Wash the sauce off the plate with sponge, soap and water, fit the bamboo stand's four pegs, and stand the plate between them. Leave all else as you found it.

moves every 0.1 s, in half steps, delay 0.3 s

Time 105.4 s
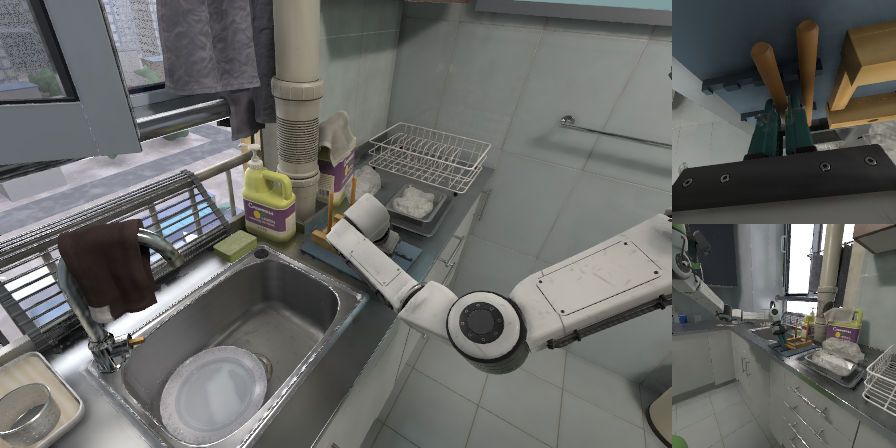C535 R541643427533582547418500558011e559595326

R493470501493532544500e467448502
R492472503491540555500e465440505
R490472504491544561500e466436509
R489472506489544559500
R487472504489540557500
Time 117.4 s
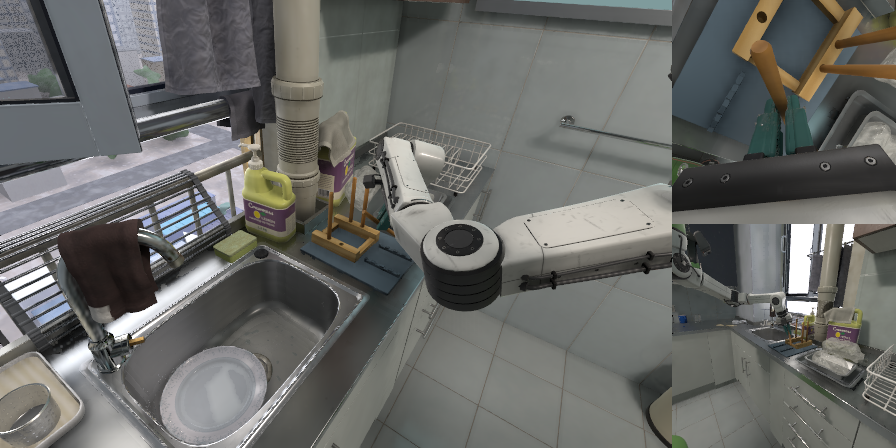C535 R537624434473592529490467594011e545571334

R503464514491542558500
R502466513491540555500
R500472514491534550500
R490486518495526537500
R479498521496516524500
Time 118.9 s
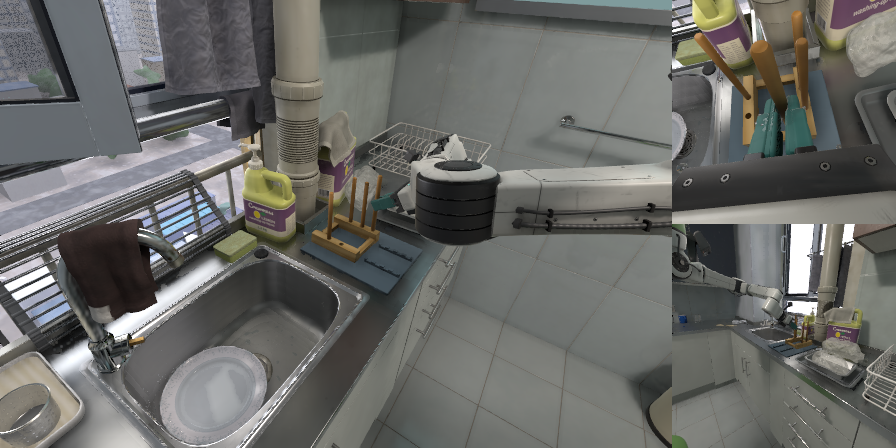C535 R533614442433558547558500582011e541552342

R489500494
R473502488
R453504479
R443506475
R433506471e497482458
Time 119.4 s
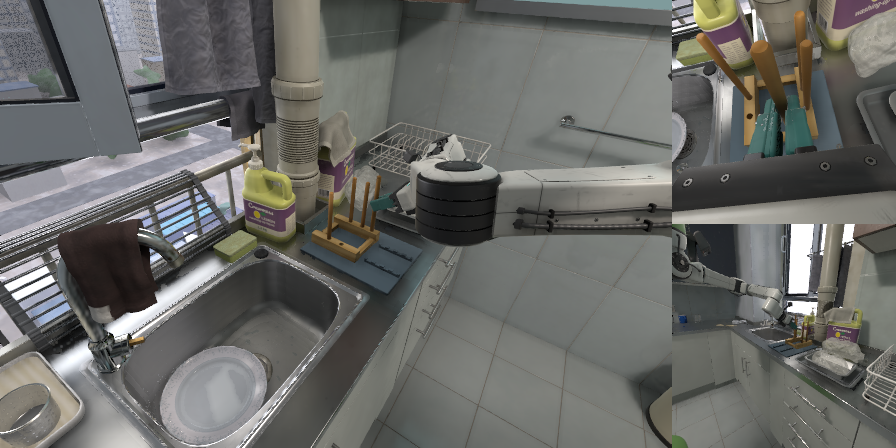C535 R531614441433558547557500582011e541552341

R433506471
R443508475
R459512479
R477514489
R493516496501500501500
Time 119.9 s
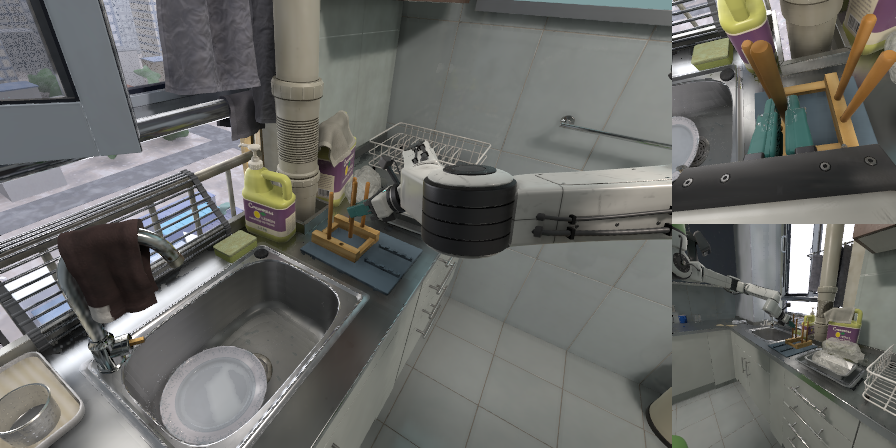C535 R515616434433558547557500582011e540549332

R500514500
R500512500
R500510500
R501510501
hold
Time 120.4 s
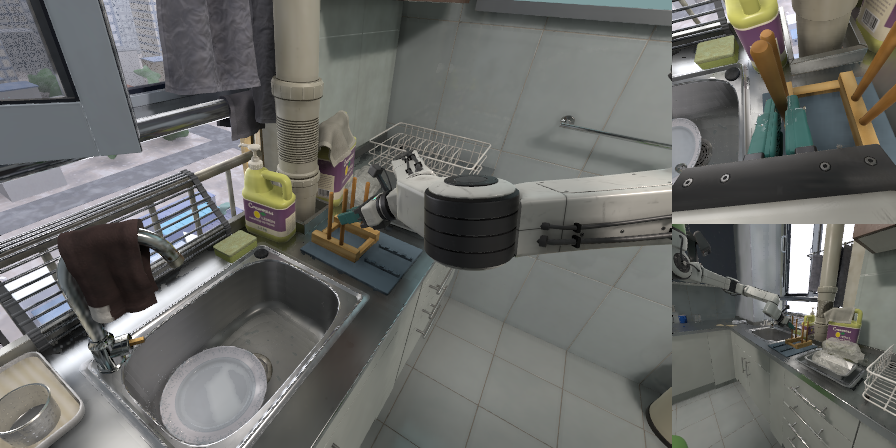C535 R511620432433557547558500582011e541551329

hold
hold
hold
hold
R501496499
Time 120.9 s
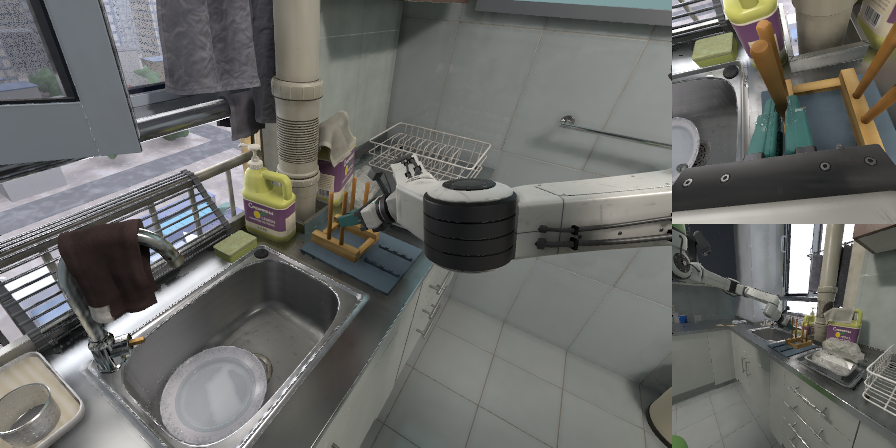C535 R511622432433557547558500582011e541552330

hold
R500498500
hold
hold
hold
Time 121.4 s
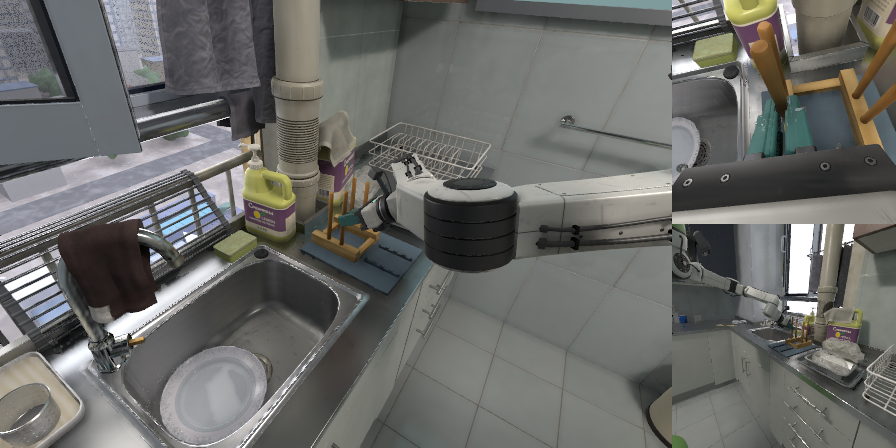C535 R511621432433557547558500582011e541552330

hold
hold
R500502500
R500506500
R500514500
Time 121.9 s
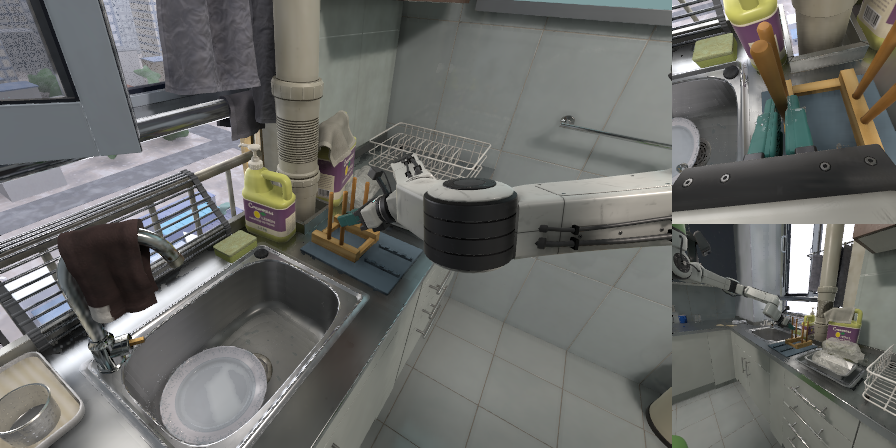C535 R511621432433557547558500582011e541552330

R503518500
R503520500
R500516500
hold
R500502500
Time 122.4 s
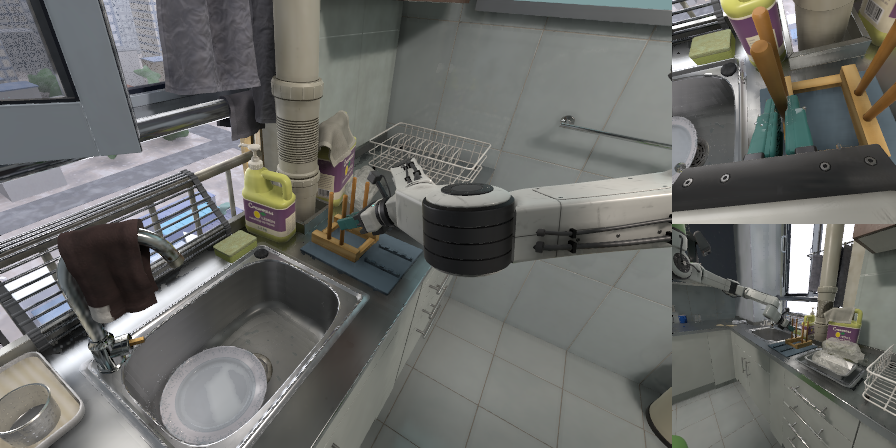C535 R511625432433557547558500582011e541554330

R500500500
R500498500499500499511
hold
R500498500500500500500
hold
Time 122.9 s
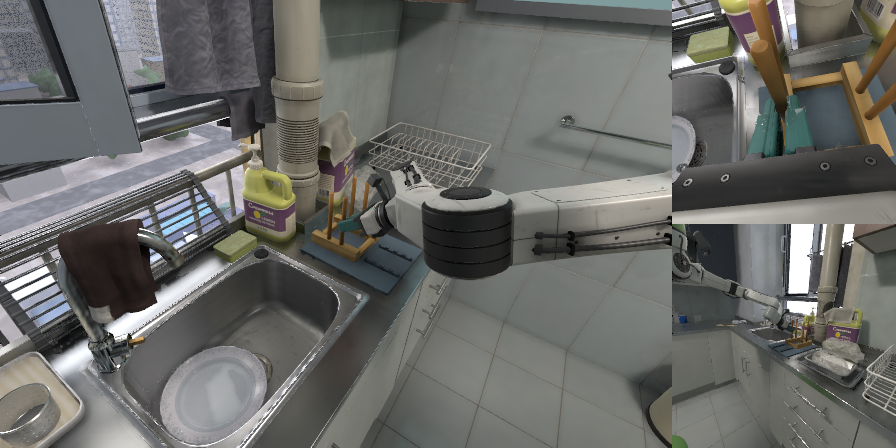C535 R511626432433557547558500582011e541555330

hold
hold
R503500497
R510498493
R520496486
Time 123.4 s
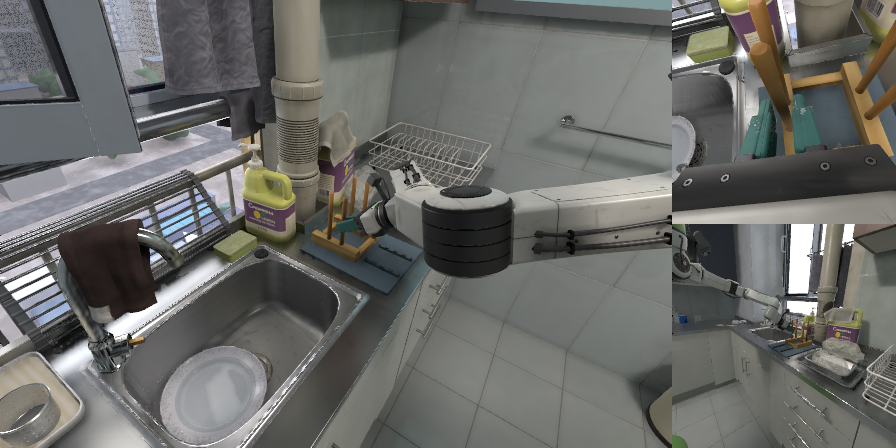C535 R511626432433557547558500582022e541555330

R532494473501498499500
R538490459501494496500
R524480442504484490500
R504470428506474483500
R478464417510464476500
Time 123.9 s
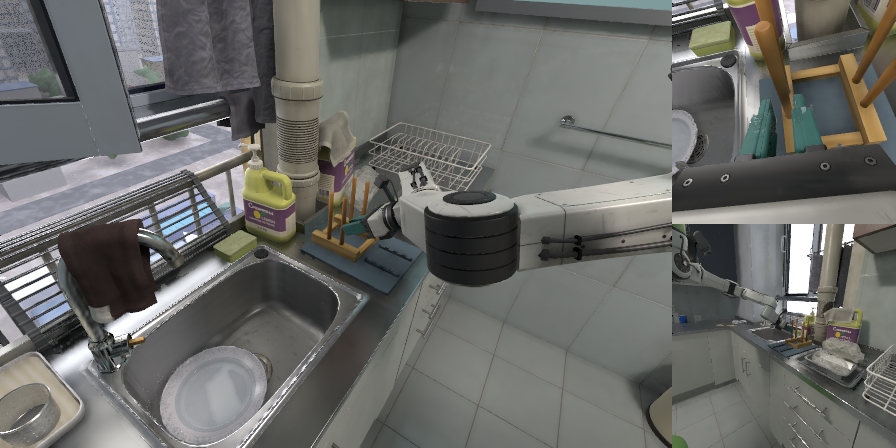C535 R516625428433558547557499582022e541555327

R464460411511458472505
R462462398512454473500e525506418
R469466389513452476500e533522409
R483476383511454480500e537518411
R492482383511458483500e540506416
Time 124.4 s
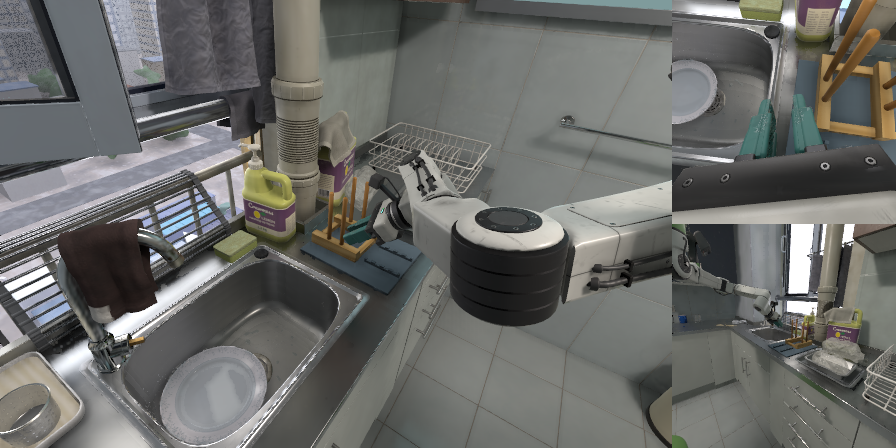C535 R513616407433567532529484594022e544551312

R497486377511458486500e546500413
R499488373511456486500
R499486376511456486500
R498486380511458486500
R500486377511458486500
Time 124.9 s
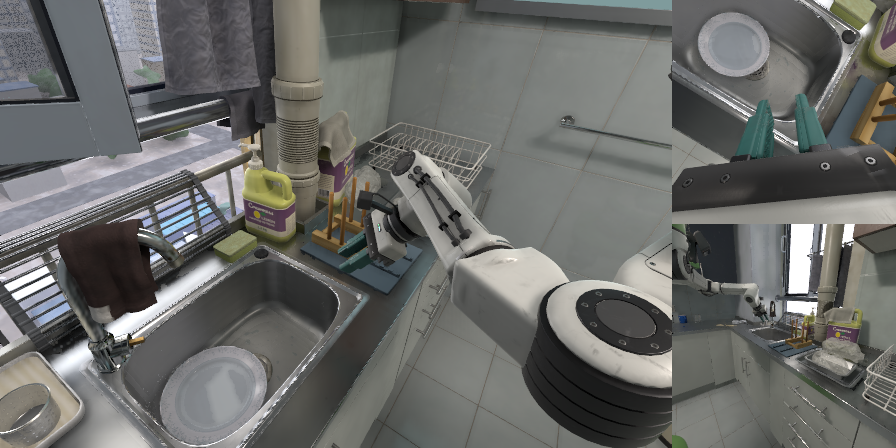C535 R510611375436576513486472595027e554554288

R500486374511456486500
R500486377511456486500
R500488380511458486500
R502488378511458486500
R502486376511456486500
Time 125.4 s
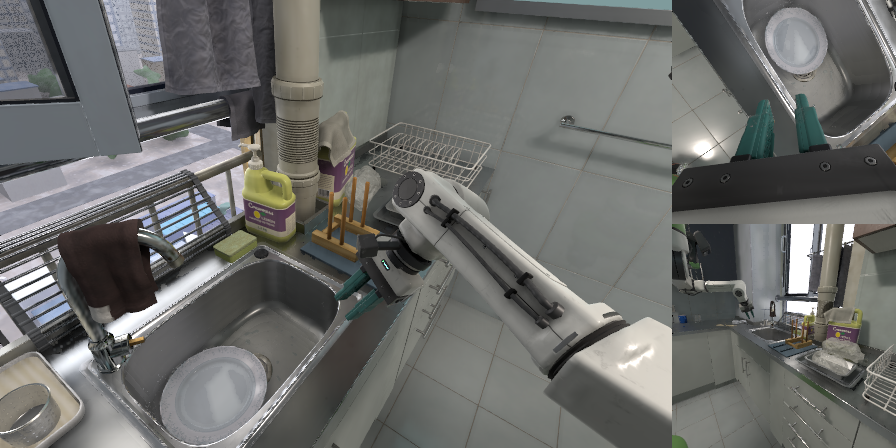C535 R510607343445583498447467578027e570554268

R502486378511456486500
R502486381510458487500e552486467
R503486380510458487500
R502484378511458486500
R502486387511460486500
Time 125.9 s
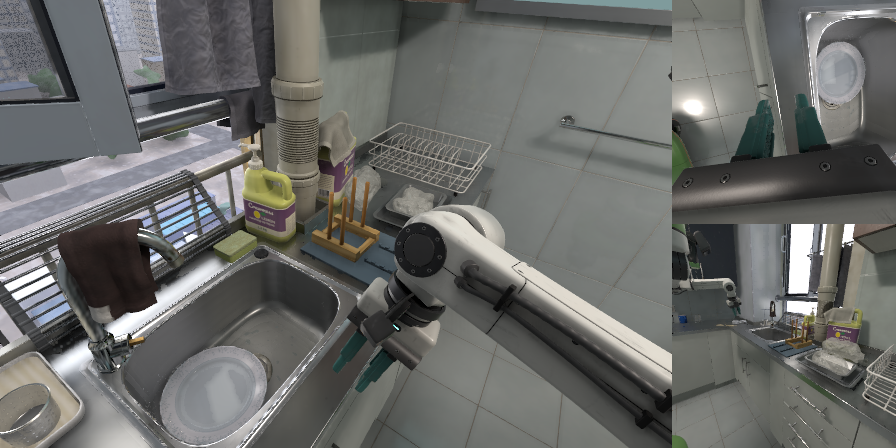C535 R510604310459590489418468547027e587553255

R502488404508466489500
R502490429507474493500
R501494453504482496500
R501498476
hold
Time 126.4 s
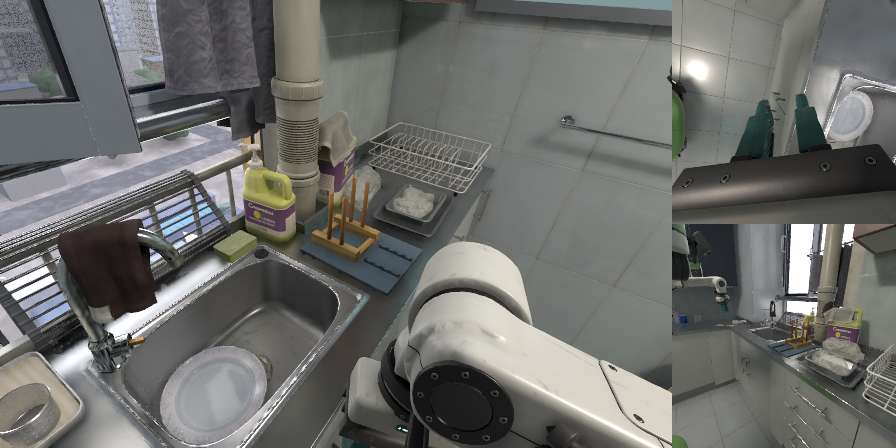C535 R511600282474596486404476513027e597551250

R500498500500500500500
hold
hold
R500500500
hold
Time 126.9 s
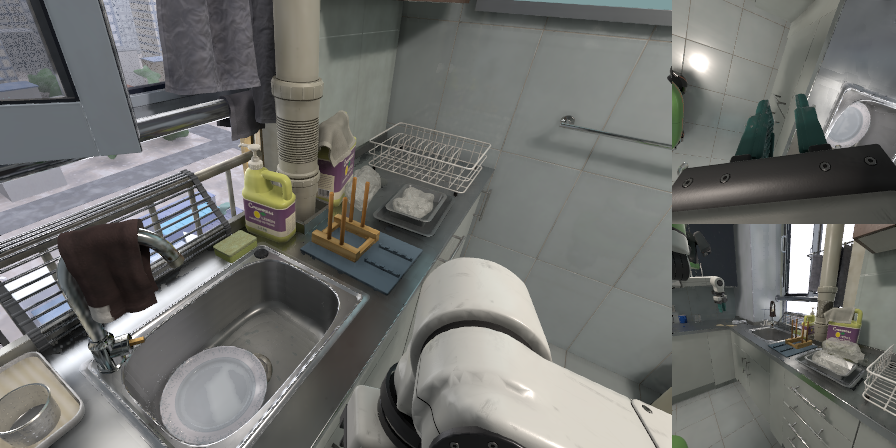C535 R511600277476596486403477507027e599551249

R500502500
hold
hold
hold
B501500499
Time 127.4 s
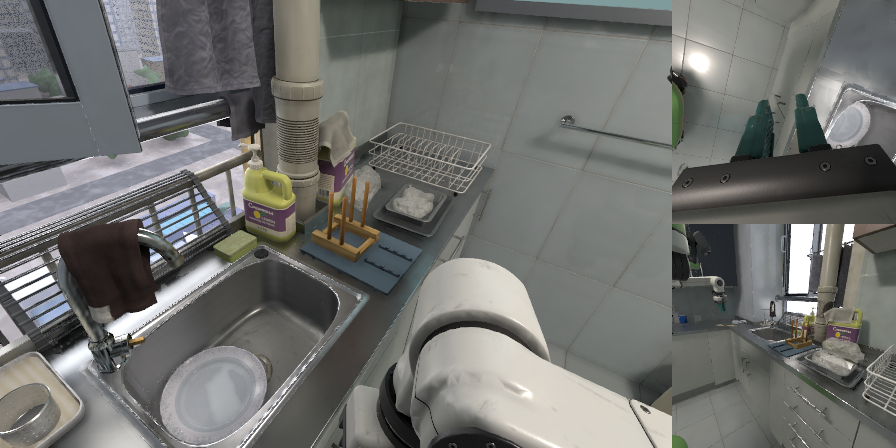C535 R511600277476596486403477507027e599551249

B506499495
B513498489
B519496483
B525495478
B530494473
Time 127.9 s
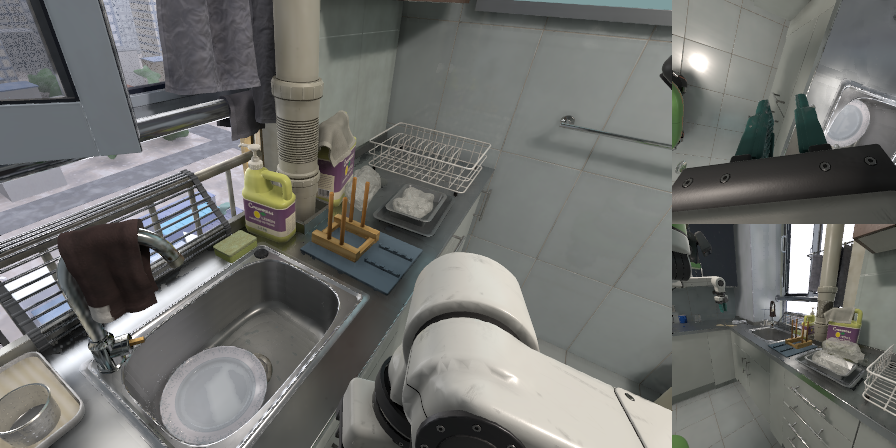C535 R509600280476596486403477508027e598551251

B534493470
B537493467
B539492465
B540492464
B541492464
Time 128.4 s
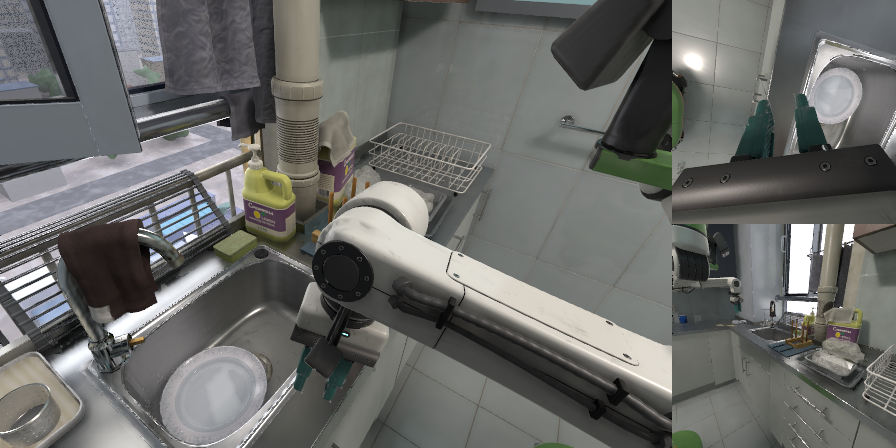C535 R497600311475596489404477518027e583551271

B540492465
B537492467
B533493469
B530494473
B525495478
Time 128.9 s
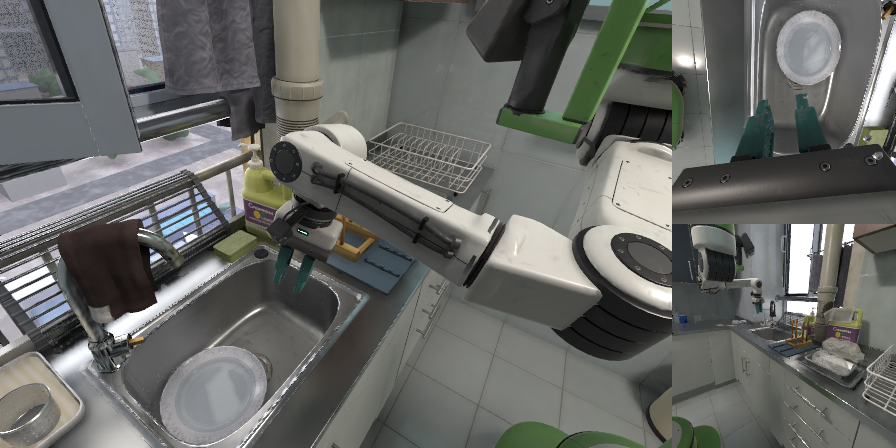C535 R485600355474596492408477531027e565551303

B519496483
B512498489
B506499495
hold
hold
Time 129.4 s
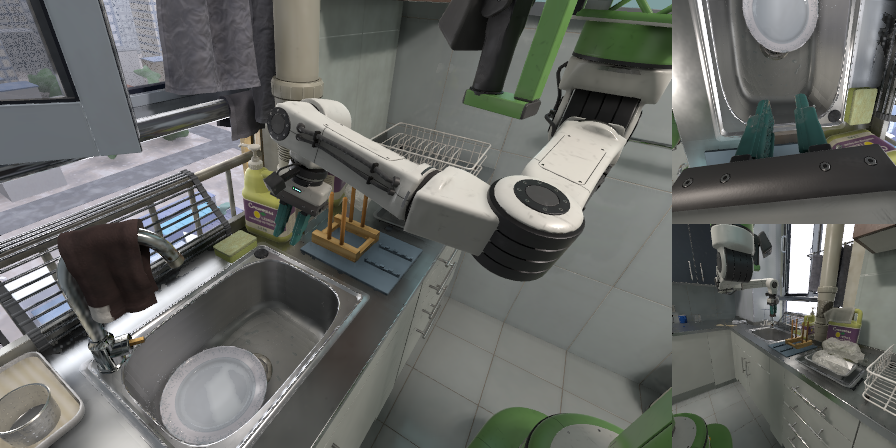C535 R481600384473596494411477539027e555551327

hold
hold
R496504498501494503500
R492512498503484504500
R484524497504470506500
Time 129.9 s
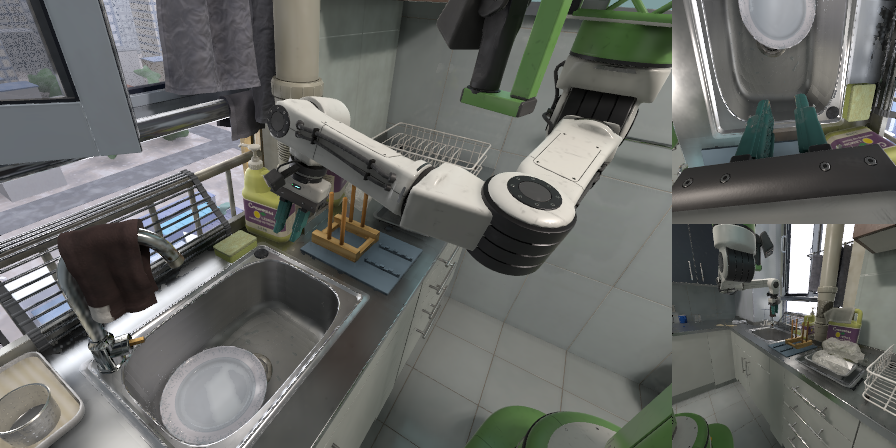C535 R481600385473596495411477539027e554551330

R477534498504456511500
R471540495505448513500
R471542495507444514500
R470546493507440514500
R468550494507438514500e483530527
